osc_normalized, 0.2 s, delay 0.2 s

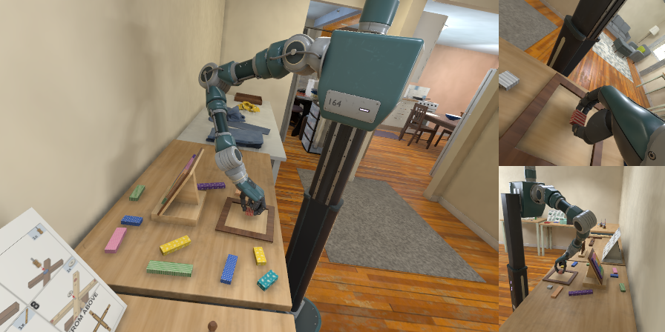R 143 -193 49, 0 -1 -100, -47 88 -1, 25, tips 15 28 124, 24 67 125, 6 68 125, -10 43 56, -22 41 51. Base. Camera 762 150 577, -76 -47 -44, -58 80 16

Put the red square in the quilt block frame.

[0.006, -0.001, -0.056, 0.000, 0.000, 0.000, 0.79, 0.000, 0.000, 0.000, 0.000, 0.000, 0.000, 0.000, 0.000, 0.000, 0.000, 0.000, 0.000, 0.000, 0.000, 0.000, 0.000, 0.000, 0.000]
